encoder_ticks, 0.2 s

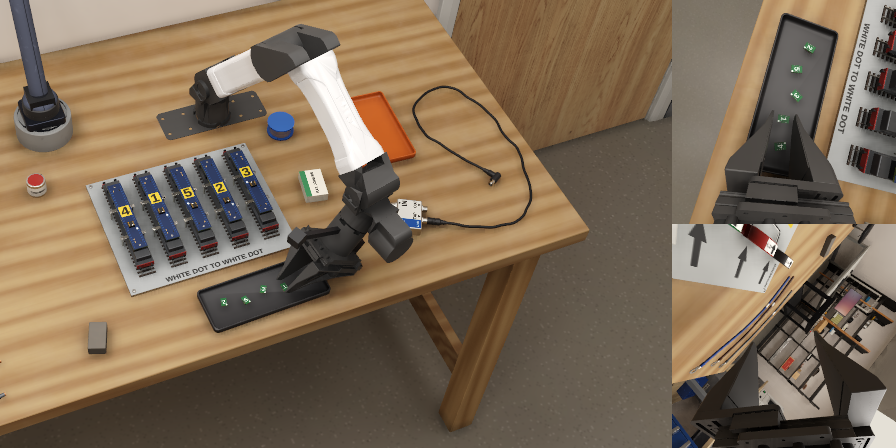R joints -49 -16 132 49 30 -25, 297 -360 127, 74 47 -49, -6 76 64, 75. L joints -15 40 86 60 55 80, 475 273 25, 6 -57 -82, -99 -12 1, 26. Camera 1419 -242 1541, -53 33 -78, 42 90 10
1495,1864,3546,2606,2393,1765,75,1879,2500,3030,2732,2677,2959,26

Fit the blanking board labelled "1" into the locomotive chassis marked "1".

1495,1864,3546,2606,2393,1765,75,1879,2502,3032,2728,2677,2959,26
